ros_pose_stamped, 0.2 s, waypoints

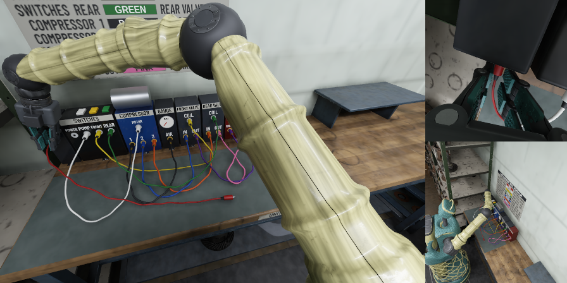R 623 497 137, 1 32 -95, 17 -94 -31, 18. Head -4 39. Camera 136 -5 499, 78 -5 -62, -7 -100 0
pose: {position: {x: 0.6235, y: 0.4970, z: 0.1365}, orientation: {x: -0.984, y: -0.083, z: -0.018, w: 0.159}}
gripper: {position: 0.0182}
head: {pan: -0.066, tilt: 0.673}

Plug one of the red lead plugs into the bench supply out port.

pose: {position: {x: 0.6224, y: 0.4969, z: 0.1363}, orientation: {x: -0.983, y: -0.088, z: -0.028, w: 0.160}}
gripper: {position: 0.0263}
head: {pan: -0.066, tilt: 0.667}
